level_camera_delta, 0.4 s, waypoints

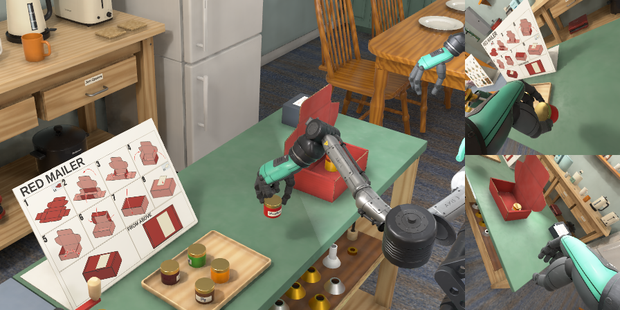R 615 789 1766, 0 100 0, -100 0 6, 31, tips 15 24 125, 21 70 125, 4 70 125, -12 70 121, -27 72 109. L 110 853 1249, 0 100 -1, 100 0 -7, 22, tips 16 -21 124, 16 -72 125, 6 -45 63, -10 -43 56, -22 -41 51. Base. Camera 1805, 1 50 86, 100 -1 0

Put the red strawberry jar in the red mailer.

R500500500500500500499t500500500r500499500l500500500 L588496624500523500485t501483496i502515497m500500500r500501500l501500500 B500500500
